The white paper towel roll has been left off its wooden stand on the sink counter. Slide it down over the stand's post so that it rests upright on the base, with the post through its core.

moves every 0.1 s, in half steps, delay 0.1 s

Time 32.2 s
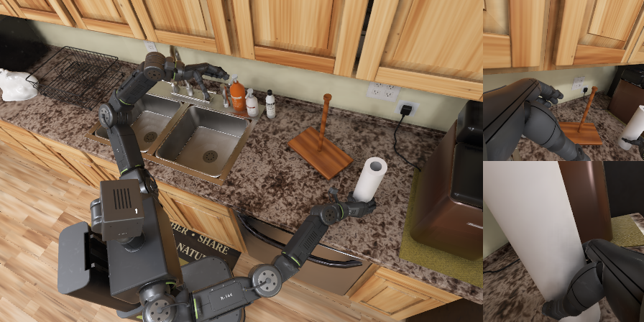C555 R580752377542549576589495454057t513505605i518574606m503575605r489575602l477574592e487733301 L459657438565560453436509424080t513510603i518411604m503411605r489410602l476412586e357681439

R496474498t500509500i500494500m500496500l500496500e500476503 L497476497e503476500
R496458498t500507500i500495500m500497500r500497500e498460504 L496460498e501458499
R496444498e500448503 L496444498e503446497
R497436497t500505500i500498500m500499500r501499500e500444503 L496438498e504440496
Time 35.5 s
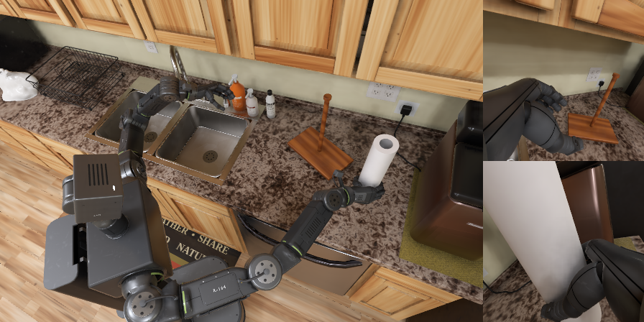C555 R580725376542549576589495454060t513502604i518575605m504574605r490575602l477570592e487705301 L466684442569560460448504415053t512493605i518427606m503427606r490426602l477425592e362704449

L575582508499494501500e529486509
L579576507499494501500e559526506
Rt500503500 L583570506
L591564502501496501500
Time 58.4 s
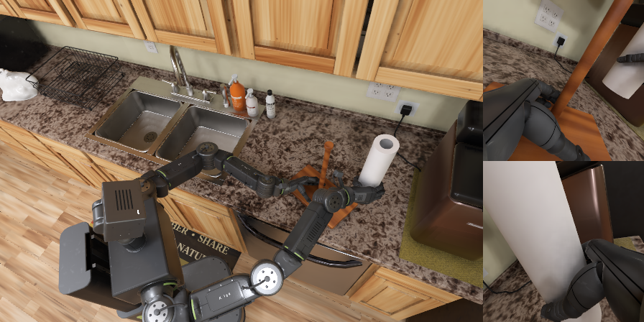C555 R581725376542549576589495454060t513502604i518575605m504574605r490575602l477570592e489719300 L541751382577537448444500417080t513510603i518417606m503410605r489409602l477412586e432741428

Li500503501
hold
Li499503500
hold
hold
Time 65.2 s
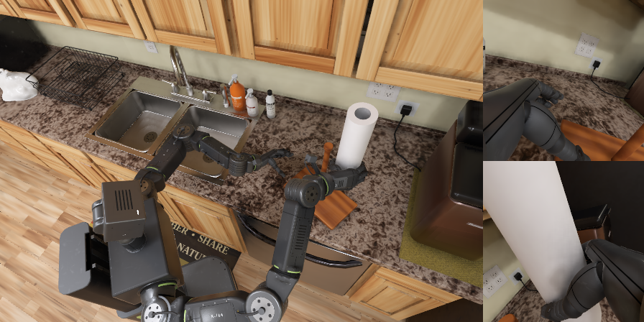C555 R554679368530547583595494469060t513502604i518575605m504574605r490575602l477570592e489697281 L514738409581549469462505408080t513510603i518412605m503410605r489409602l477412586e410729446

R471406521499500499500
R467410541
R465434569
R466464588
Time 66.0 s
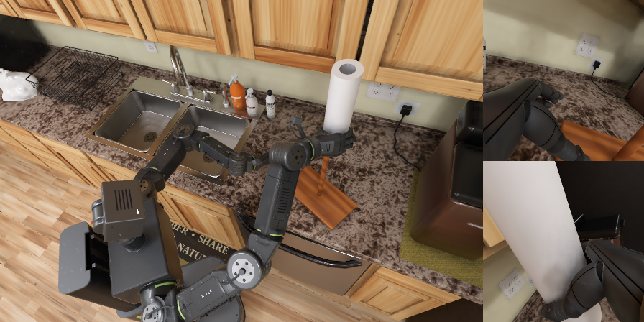C555 R546663387530548583595493469060t513502604i518575605m504574605r490575602l477570592e479685302 L514738409582549469462505408080t513511603i518412605m503410605r489409602l477412586e410729446

R492518510
R496510501
hold
hold
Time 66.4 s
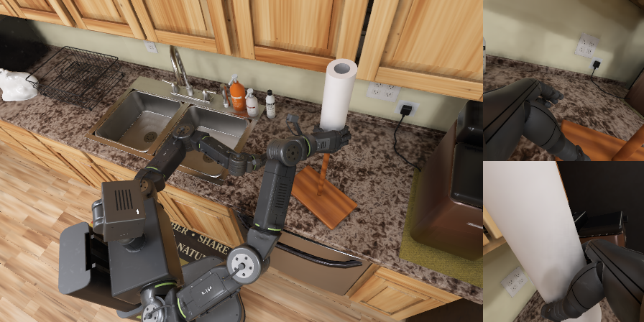C555 R545665389531547583595493469060t513502604i518575605m504574605r490575602l477570592e480687302 L514738409581549469462505408080t513511603i518412605m503410605r489409602l477412586e410729446

hold
R497502497
R497506497503500500500
R497514497
R499522499
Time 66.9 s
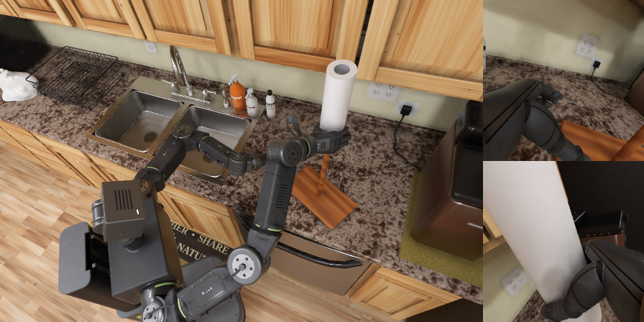C555 R545666389530547583595493469060t513502604i518575605m504574605r490575602l477570592e481687301 L514738409582549469462505408080t513511603i518412605m503410605r489409602l477412586e410729446

R499530499
R497536500
R496554498
R496570498
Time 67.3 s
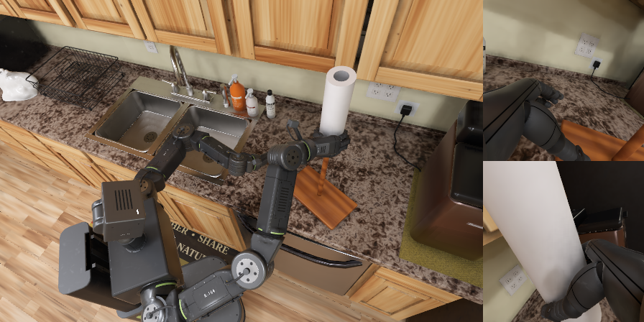C555 R545673389531546583595494469060t513502604i518575605m504574605r490575602l477570592e483691298 L514738409582549469462505408080t513511603i518412605m503410605r489409602l477412586e410729446

R497588497
R499598499
R497606500
R496608501
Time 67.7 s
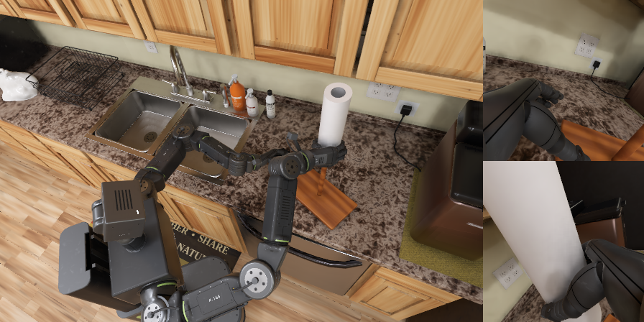C555 R545687389531546583595493469060t513502604i518575605m504574605r490575602l477570592e488700293 L514738409581549469462505408080t513511603i518412605m503410605r489409602l477412586e410729446

R497608500
R497608500
R497606500
R497608500e509566486
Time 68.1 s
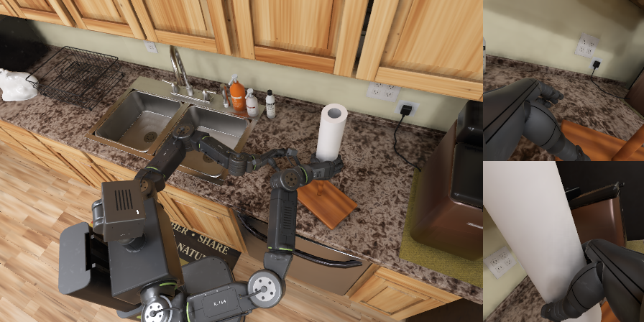C555 R545705389531546583595493469060t513502604i518575605m504574605r490575602l477570592e491709289 L514738409581549469462505408080t513511603i518412605m503410605r489409602l477412586e410729446

R497608500499500501500
R497608500
R497606500
R497606500
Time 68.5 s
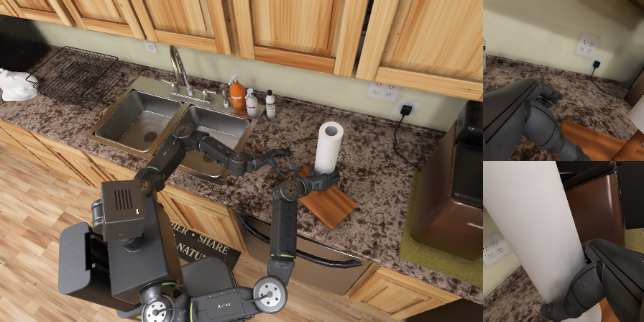C555 R545724389530547583595494469060t513502604i518575605m504574605r490575602l477570592e492720288 L514738409581549469462505408080t513511603i518412605m503410605r489409602l477412586e410729446

R497600500
R497590500
R497572500
R497552500
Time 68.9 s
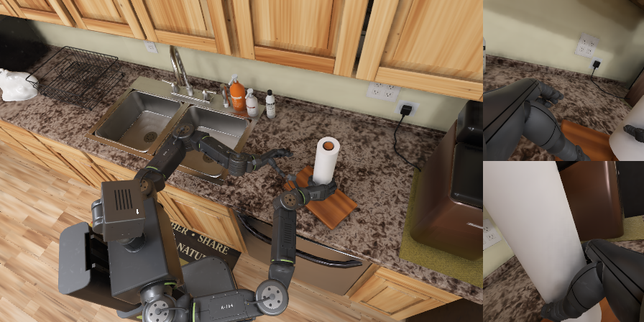C555 R545741389530547583595494469060t513502604i518575605m504574605r490575602l477570592e491729287 L514738409581549469462505408080t513511603i518412605m503410605r489409602l477412586e410729446

R497536500e499510501
R497526500e500500503
R499516499e501494504
hold
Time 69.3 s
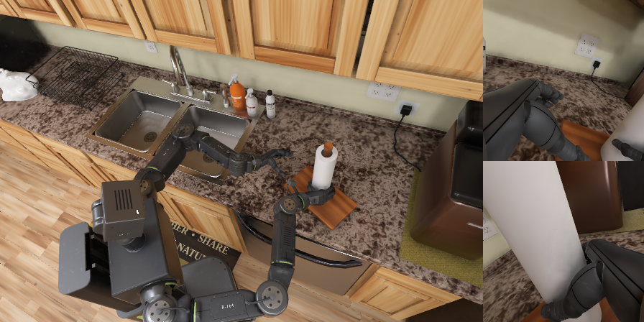C555 R545748389530547583595494469060t513502604i518575605m504574605r490575602l477570592e491730287 L514738409582549469462505408080t513511603i518412605m503410605r489409602l477412586e410729446

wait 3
R497500500t499501500r500499500
Rt499500500i500500501r500499500
Rt500499500i500501500m500501500r500501500l500501500
Rt500498500i500502500m500502500r500502500l500502500
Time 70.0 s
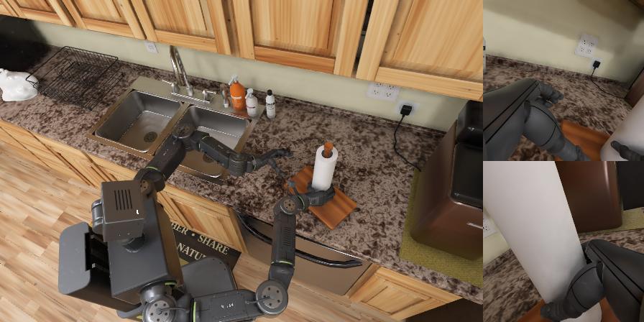C555 R545748389530547583595494469062t514501604i518576605m504575605r490576602l477571592e491730287 L514738409582549469462505408080t513511603i518412605m503410605r489409602l477412586e410729446

Rt500497500i500502500m500503500r500503500l500503500
Rt500497500i500503500m500504500r500504500l501501500
Rt499492500i500509500m500508500r500508500l500508498
Rt499490499i500511499m500513500r500511500l500513495
Rr500508500
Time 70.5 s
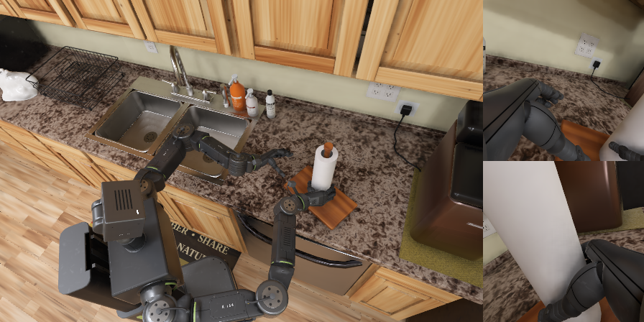C555 R545748389530547583595494469080t513492604i518586605m503583606r490584602l477579590e491730287 L514738409582549469462505408080t513511603i518412605m503410605r489409602l477412586e410729446

Rt500497499r500506500l500509496
hold
hold
hold
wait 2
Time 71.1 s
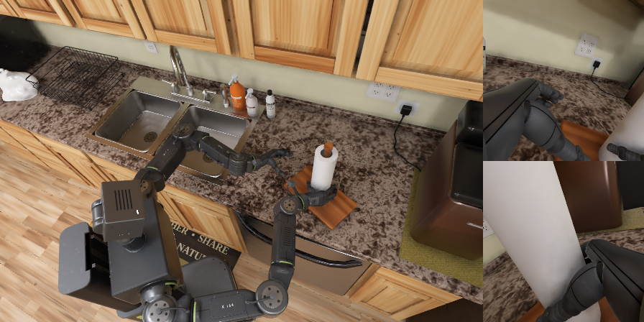C555 R545748389530547583595494469081t513489603i518589604m503590605r490590602l477587586e491730287 L514738409582549469462505408080t513511603i518412605m503410605r489409602l477412586e410729446

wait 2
R497498497
R496498496
R495498494
R494498487
R490494477
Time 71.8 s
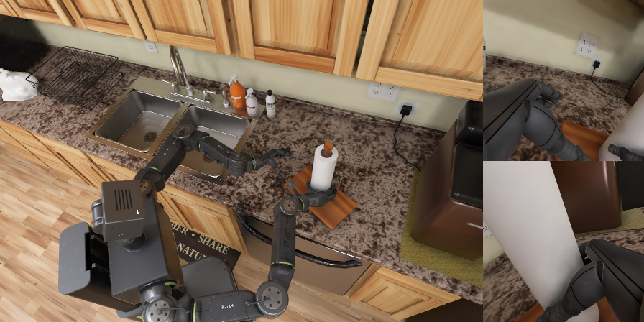C555 R545748388530547583595494469081t513489603i518589604m503590605r490590602l477587586e491730286 L514738409582549469462505408080t513511603i518412605m503410605r489409602l477412586e410729446

R484490458
R478482437
R474476421 L503500494
R476470411 L512504486
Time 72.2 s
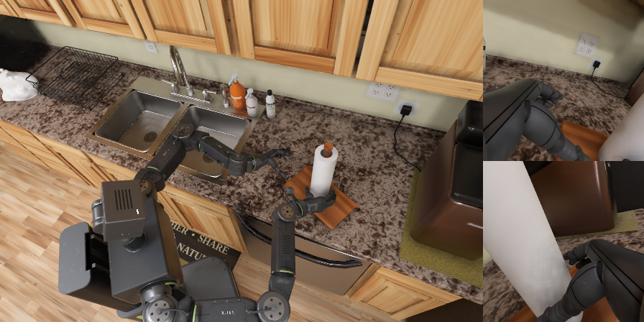C555 R542746379531547583595494468081t513489603i518589604m503590605r490590602l477587586e492729276 L514738409582549469462505408080t513511603i518412605m503410605r489409602l477412586e410729446

R479464406 L528508472
R485458397 L543514458
R488454397e482470400 L559518446
R491454400e478472407 L567520440
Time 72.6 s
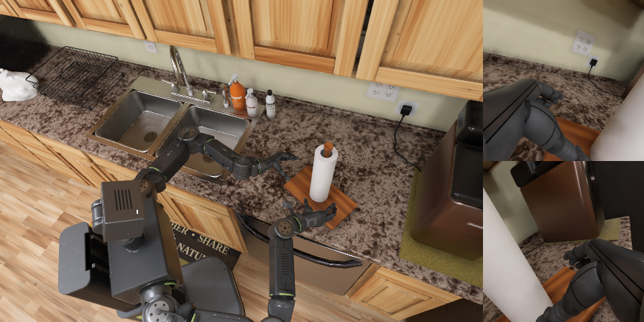C555 R539739362531547583595494468081t513489603i518589604m503590605r490590602l477587586e490726259 L521741403581549469462505408080t513511603i518412605m503410605r489409602l477412586e418731441

R493460418e478474425 L568520438
R493470439 L565518447
R495478462 L560516456
L555514466e552502453
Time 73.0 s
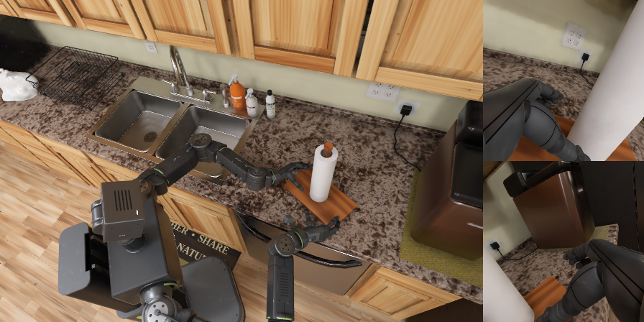C555 R539734350531547583595494469081t513489603i518589604m503590605r490590602l477587586e487722248 L533744393581549469462505408080t513510603i518412605m503410605r489409602l477412586e430733432

L552512471
R497498500 L552510477
L548508478
L539508484
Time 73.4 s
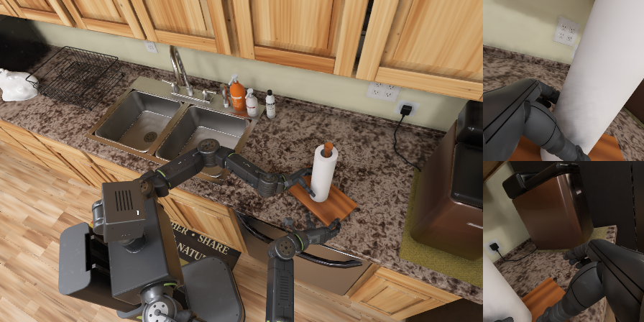C555 R539733349530547583595494469081t513489603i518589604m503590605r490590602l477587586e486722247 L543746389581549469462505408080t513510603i518412605m503410605r489409602l477412586e437734425

L527506489
hold
hold
hold
